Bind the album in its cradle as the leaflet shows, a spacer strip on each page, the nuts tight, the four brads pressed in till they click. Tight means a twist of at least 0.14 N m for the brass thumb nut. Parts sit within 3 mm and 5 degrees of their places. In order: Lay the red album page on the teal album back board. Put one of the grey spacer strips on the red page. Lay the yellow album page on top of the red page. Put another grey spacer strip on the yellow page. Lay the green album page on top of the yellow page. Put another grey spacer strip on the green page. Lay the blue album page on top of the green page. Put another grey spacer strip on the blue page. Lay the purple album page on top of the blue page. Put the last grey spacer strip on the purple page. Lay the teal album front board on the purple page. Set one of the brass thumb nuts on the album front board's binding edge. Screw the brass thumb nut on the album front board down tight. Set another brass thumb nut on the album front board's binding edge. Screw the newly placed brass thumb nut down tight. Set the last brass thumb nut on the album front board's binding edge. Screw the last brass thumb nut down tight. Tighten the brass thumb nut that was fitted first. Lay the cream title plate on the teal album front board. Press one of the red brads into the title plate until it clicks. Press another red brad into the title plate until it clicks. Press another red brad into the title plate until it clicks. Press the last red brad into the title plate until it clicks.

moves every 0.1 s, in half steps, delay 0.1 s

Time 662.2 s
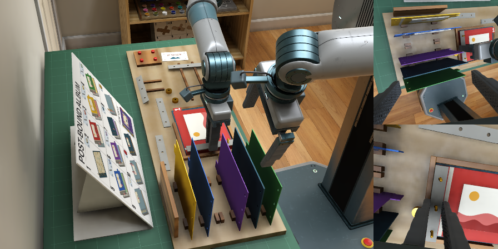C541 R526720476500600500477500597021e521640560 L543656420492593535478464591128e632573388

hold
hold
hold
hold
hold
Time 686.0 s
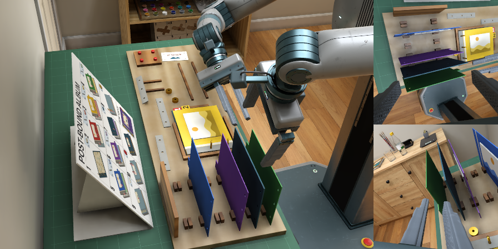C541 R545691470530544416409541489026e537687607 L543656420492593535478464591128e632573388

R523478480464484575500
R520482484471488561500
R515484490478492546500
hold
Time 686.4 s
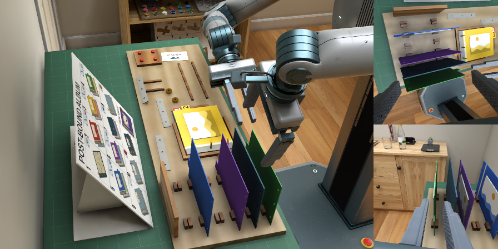C541 R548688467521539410402503478026e539689608 L543656420492593535478464591128e632573388

R504494499
R503496501496498505500
hold
hold
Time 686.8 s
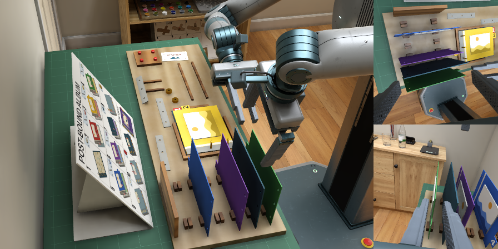C541 R548688466520537409403497477026e539690608 L543656420492593535478464591128e632573388

R502498503500500500500
R503500501
R504504492
R509508477
R512516458
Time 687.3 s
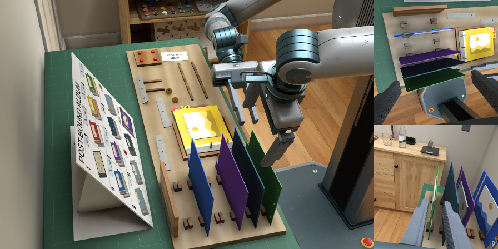C541 R548688465520537409403497477026e539690606 L543656420492593535478464591128e632573388

R514522442
R515522444499500503500
R511518456
R507510476
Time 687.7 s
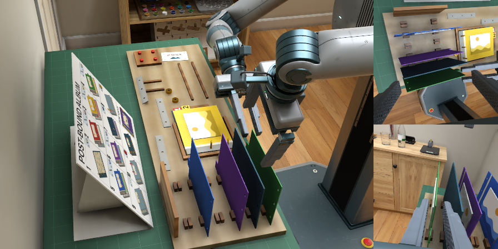C541 R550692456520537410403496477026e541693598 L543656420492593535478464591128e632573388

hold
hold
R503498501500500500474
hold
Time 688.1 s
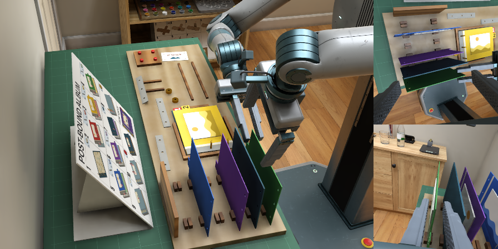C541 R551693455520538409403496477009e541693597 L543656420492593535478464591128e632573388

hold
hold
hold
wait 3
R501478504
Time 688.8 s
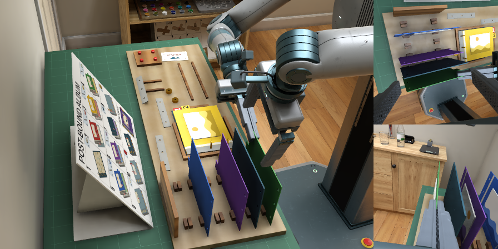C541 R551693455520538409403497477001e541693596 L543656420492593535478464591128e632573388

R498458508500500500500
R493432522499498498500
R488422542499498496500
R481434578
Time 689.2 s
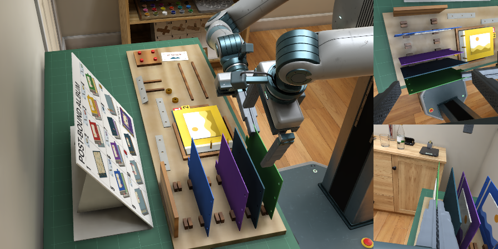C541 R550685457521538410403498477001e538690597 L543656420492593535478464591128e632573388

R475454612
R468474641
R466486656499500498500
R465492665
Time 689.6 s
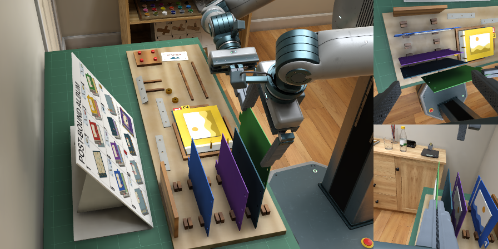C541 R545679476521537410403499477001e537685616 L543656420492593535478464591128e632573388

R465498665501500497500
R459500656502500492500
R454502643505500482500
R444506613511500466500
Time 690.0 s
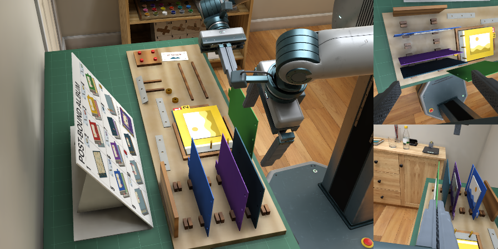C541 R538679501522538410403503477001e543679641 L543656420492593535478464591128e632573388

R435510586517500450500
R427512557521502432500
R419514538523502421500
R419520524526504414500
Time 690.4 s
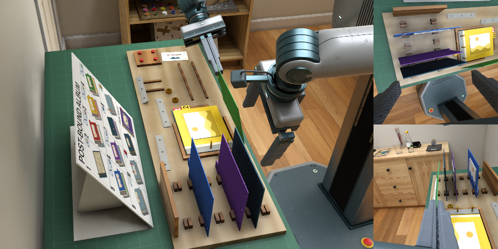C541 R527681512534538414409536480001e543675644 L543656420492593535478464591128e632573388

R419526516528504413500
R422540507528506410500
R425552500528506410500
R433568495529508412500
